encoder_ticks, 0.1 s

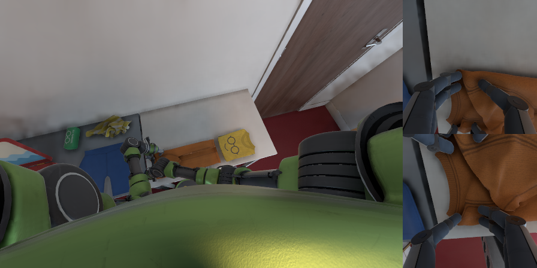R joints -69 10 63 27 -38 134, 229 240 27, 5 1 -100, 14 -99 0, 30, tips 0 -24 145, 12 23 147, -12 23 147. L joints 22 -9 83 38 -88 71, 353 257 19, -5 -1 -100, 15 -99 0, 29, tips 0 23 145, 12 -23 147, -12 -23 147. Torso joints 770. Base. Camera 88 -5 990, 36 -4 -93, -12 -99 0
1260,2158,2763,2352,1612,3570,30,0,-24,145,12,23,147,-12,23,147,2294,1942,2989,2484,1050,2860,29,0,23,145,12,-23,147,-12,-23,147,770,0,0,2048

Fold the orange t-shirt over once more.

1261,2159,2759,2355,1614,3567,30,0,-24,145,12,23,147,-12,22,147,2292,1942,2983,2480,1059,2858,30,0,24,145,12,-23,147,-12,-23,147,770,0,0,2048
